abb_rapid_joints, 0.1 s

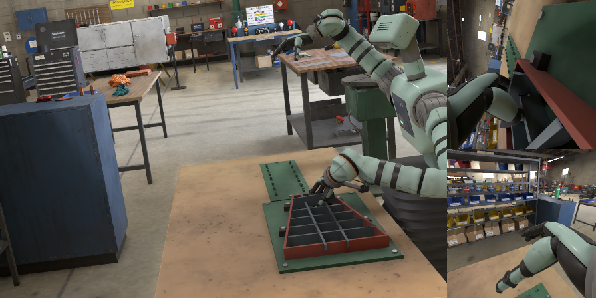R joints 146 61 -82 110 -134 102 -75, 503 -43 431, 54 51 -67, 75 -66 10, 81, tips 13 -10 103, 18 89 104, 3 90 105. L joints 9 66 9 115 113 -69 -50, 473 335 23, 49 -1 -87, -19 97 -12, 14, tips 12 -27 104, 18 -52 105, 3 -53 105. Torso joints 179. Base. Camera 587 1933 646, 8 -96 -25, -99 -5 -13
T_ROB_R: MoveAbsJ [145.8,61.4,-82.0,109.5,-133.9,102.1,-74.7], vmax, fine, tool0;
T_ROB_R: g_MoveTo 80.6;
T_ROB_R: Set_thumb [12.6,-10.3,103.3];
T_ROB_R: Set_index [17.8,89.0,104.3];
T_ROB_R: Set_middle [3.4,89.6,105.3];
T_ROB_L: MoveAbsJ [8.6,65.8,8.8,115.1,112.9,-68.7,-49.9], vmax, fine, tool0;
T_ROB_L: g_MoveTo 13.6;
T_ROB_L: Set_thumb [12.1,-26.5,103.7];
T_ROB_L: Set_index [17.7,-52.2,104.7];
T_ROB_L: Set_middle [2.8,-53.1,104.8];
Set_torso [179.1];
Set_base [0.0,0.0,0.0];

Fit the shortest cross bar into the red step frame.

T_ROB_R: MoveAbsJ [145.9,61.4,-82.0,109.5,-133.9,102.1,-74.7], vmax, fine, tool0;
T_ROB_L: MoveAbsJ [8.3,65.6,9.0,115.1,112.8,-68.6,-50.2], vmax, fine, tool0;
T_ROB_L: g_MoveTo 28.1;
T_ROB_L: Set_thumb [13.6,-16.0,103.7];
T_ROB_L: Set_index [17.7,-57.6,104.7];
T_ROB_L: Set_middle [2.8,-55.3,104.9];
Set_base [0.1,0.1,0.0];
